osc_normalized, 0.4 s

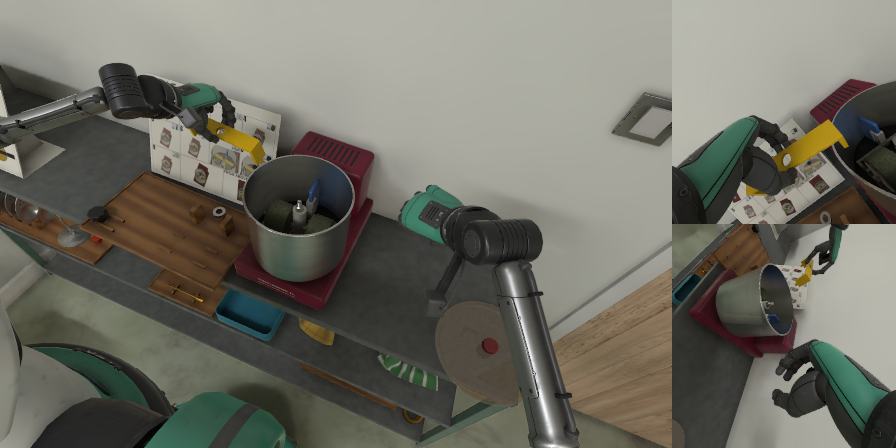R 482 -330 361, 53 -22 -82, 36 93 -1, 20, tips 15 30 124, 24 64 125, 6 64 125, -10 41 66, -21 39 59. L 574 129 358, 28 -5 -96, -95 16 -28, 27, tips 15 -26 124, 24 -68 125, 6 -68 125, -10 -42 56, -22 -42 51. Base. Camera 68 -275 833, 60 16 -78, 34 -94 8

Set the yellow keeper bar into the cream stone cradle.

[0.000, 0.000, 0.000, 0.000, 0.000, 0.000, 0.59, 0.000, 0.000, 0.000, 0.000, 0.000, 0.000, 0.000, 0.000, 0.000, 0.000, 0.000, 0.000, 0.000, 0.000, 0.000, 0.065, -0.575, 0.011, -0.135, -0.101, 0.075, 0.75, 0.000, 0.000, 0.000, 0.000, 0.000, 0.000, 0.000, 0.000, 0.000, 0.000, 0.000, 0.000, 0.000, 0.000, 0.000, 0.000, 0.000, 0.000]
